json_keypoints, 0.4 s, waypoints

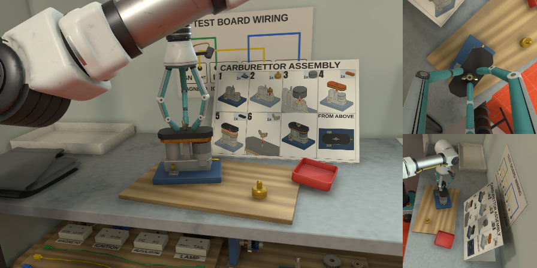R 423 -334 148, 0 0 -100, -98 -21 0, 34, tips 0 -23 200, 20 12 199, -20 12 199. Base. Camera -323 -539 370, 93 21 -31, 20 -98 -6
{"arm": {"points": [423.0, -334.0, 268.2, 449.0, -328.2, 148.2, 396.3, -339.4, 148.3], "thumb": [0.0, -23.4, 199.6], "index": [20.1, 11.7, 199.3], "middle": [-20.0, 11.9, 199.4]}, "base": [0.0, 0.0, 0.000]}

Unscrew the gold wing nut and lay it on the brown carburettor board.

{"arm": {"points": [422.5, -334.6, 268.3, 438.2, -355.9, 148.2, 406.5, -312.5, 148.4], "thumb": [0.0, -23.5, 199.8], "index": [20.0, 11.2, 199.3], "middle": [-20.1, 11.9, 199.4]}, "base": [0.0, 0.1, 0.000]}
